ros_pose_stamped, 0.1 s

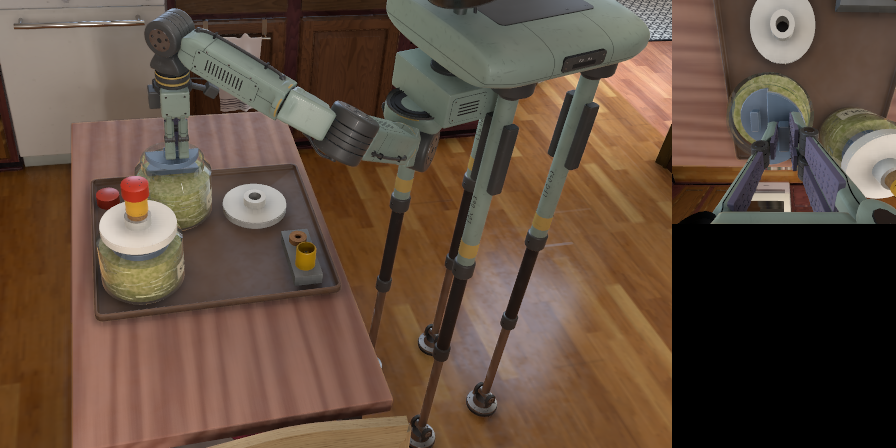R 733 -100 185, 0 0 -100, 26 97 0, 13. Base. Camera 1155 1118 1060, -43 -64 -64, -86 50 9
pose: {position: {x: 0.7327, y: -0.0997, z: 0.1851}, orientation: {x: -0.132, y: -0.991, z: 0.001, w: 0.001}}
gripper: {position: 0.0133}
base: {forward: 0.0000, left: 0.0000, turn_left: 0.000}

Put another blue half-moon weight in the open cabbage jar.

pose: {position: {x: 0.7330, y: -0.0988, z: 0.1791}, orientation: {x: -0.132, y: -0.991, z: 0.000, w: 0.001}}
gripper: {position: 0.0003}
base: {forward: -0.0001, left: 0.0001, turn_left: 0.000}
